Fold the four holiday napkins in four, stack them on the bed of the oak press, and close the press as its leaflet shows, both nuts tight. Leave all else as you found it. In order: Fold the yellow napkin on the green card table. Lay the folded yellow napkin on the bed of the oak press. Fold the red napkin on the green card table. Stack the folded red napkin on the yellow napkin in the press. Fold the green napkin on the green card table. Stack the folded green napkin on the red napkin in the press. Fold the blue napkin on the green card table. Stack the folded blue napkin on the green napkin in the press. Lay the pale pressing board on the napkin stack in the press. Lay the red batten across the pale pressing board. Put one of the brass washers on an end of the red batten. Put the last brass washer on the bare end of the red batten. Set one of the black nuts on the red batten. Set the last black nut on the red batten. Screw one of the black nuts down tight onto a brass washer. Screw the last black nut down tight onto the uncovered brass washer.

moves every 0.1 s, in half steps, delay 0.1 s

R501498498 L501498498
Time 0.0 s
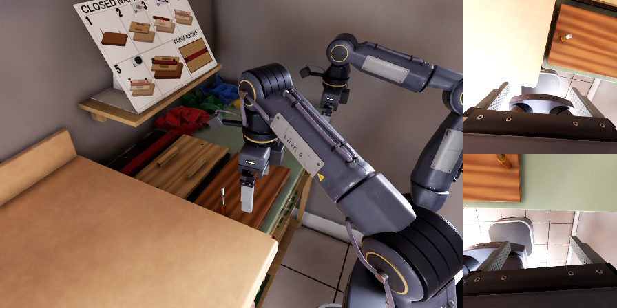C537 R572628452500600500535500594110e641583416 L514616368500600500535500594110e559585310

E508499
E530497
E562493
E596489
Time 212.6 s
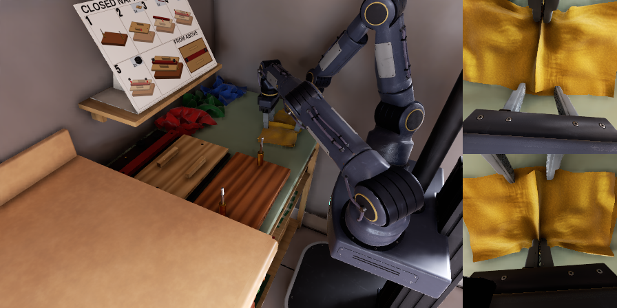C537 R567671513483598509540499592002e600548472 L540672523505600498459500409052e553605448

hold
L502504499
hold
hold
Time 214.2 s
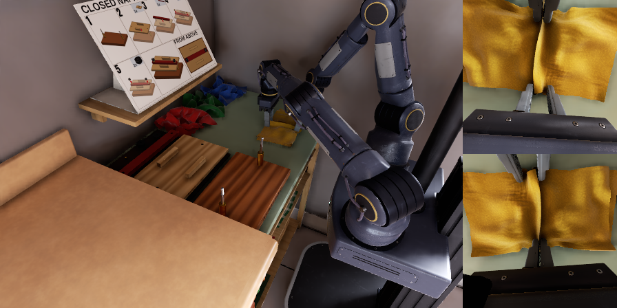C537 R567671513483598509540499592002e600548472 L540672523505600498459500409025e553606448

hold
L502504496500500500494
hold
hold
hold
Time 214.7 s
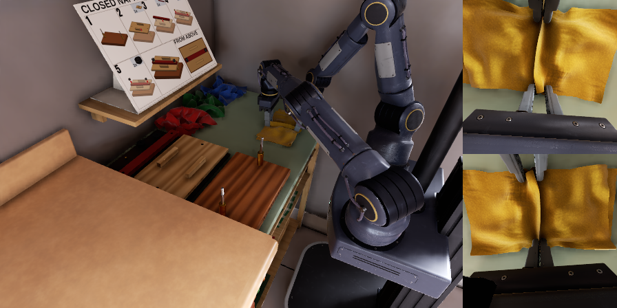C537 R567671513483598509540499592002e600548472 L540672523505600498459500409019e553605448

L500504497500500500493
hold
hold
hold
L502504496500500500495
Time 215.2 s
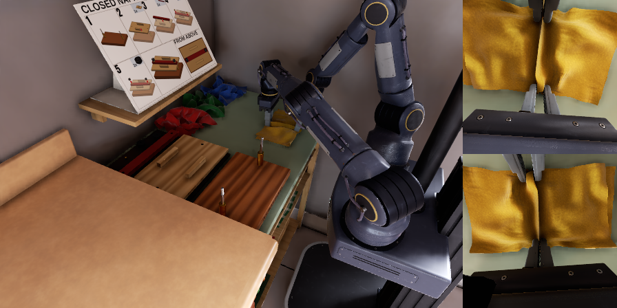C537 R567671513483598509540499592002e600548472 L540672523505600498459500409013e553605448

hold
hold
hold
L502504499500500500495
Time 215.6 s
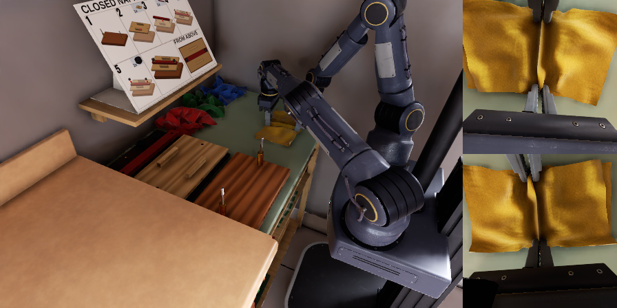C537 R567671513483598509540499592002e600548472 L540672523505600498459500409007e553605448

hold
hold
hold
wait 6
R502488496500498500500 L502490496500498500500
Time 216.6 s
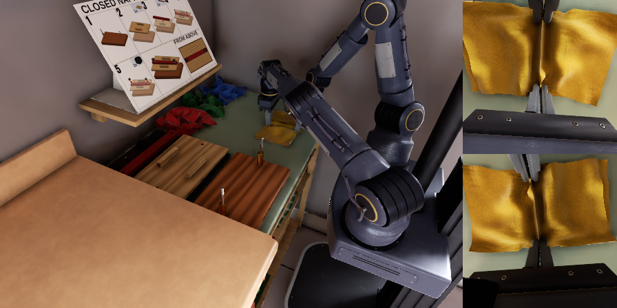C537 R567671513483598509540499592002e600548472 L540672523505600498459500409002e553605448

R502476493 L504476495499496498500
R503466490498496501500 L502464493499496498500
R504462489 L504460492500496500500
R504454489500496500500 L503452488501494502500
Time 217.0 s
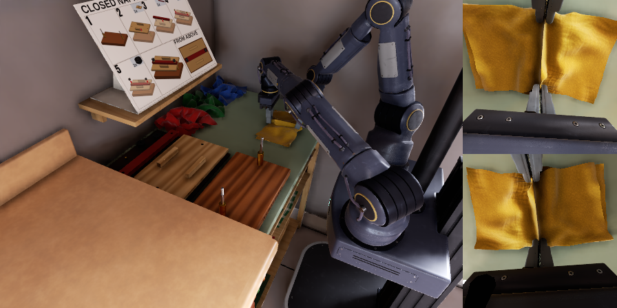C537 R567667512482598508538500592002e604546469 L540668523506600498461500408002e553603448

R505444486500494500500 L502442480501492502500
R507436482501492502500 L503434478501492502500
R508436484501492502500 L504436476500494503500
R508436484501494502500e545492457 L503436478500494503500
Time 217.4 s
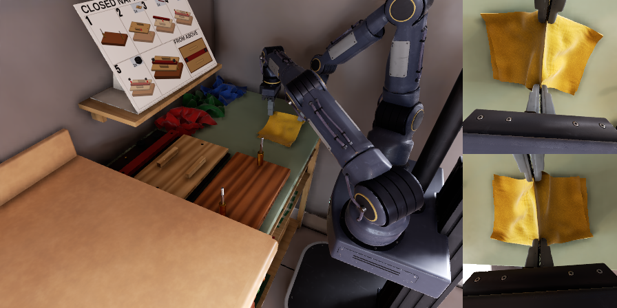C537 R568656510481598507534500594002e614543463 L540656520505600499466500406002e552594443

R508438484501494502500e541496455 L502436476501492502500
R507438477503488500500e547498459 L504436466502488499500
R509438473502484499500e550500464 L506438455500484500500
R511440469502482499500 L506440449501482502500
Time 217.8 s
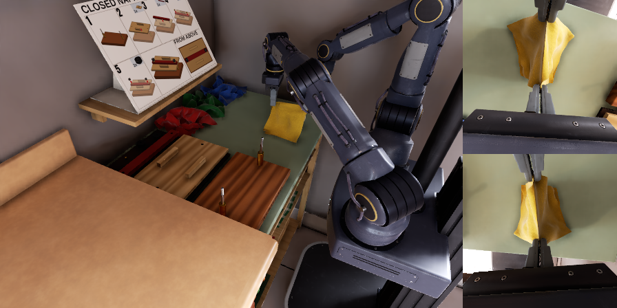C537 R569643506479598507529499596002e625541454 L541643515504600499471500404002e551584438

R510440467500482500500 L506440449501482502500
R510442467500482500500 L505440451500482500500
R510446470502482499500 L504444454500484500500
R507464479 L504462469500488500500
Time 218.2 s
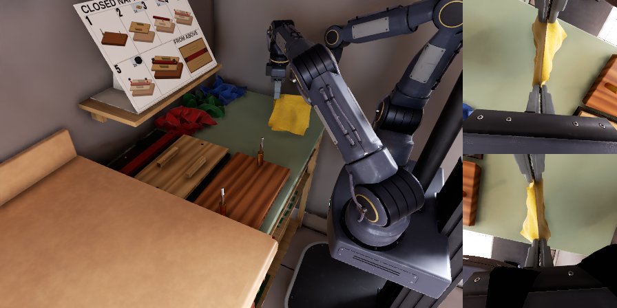C537 R571630500479598504516499599002e635542446 L542631505503600500484501401002e550572427

R504486492500496500500 L503486488
hold
hold
hold
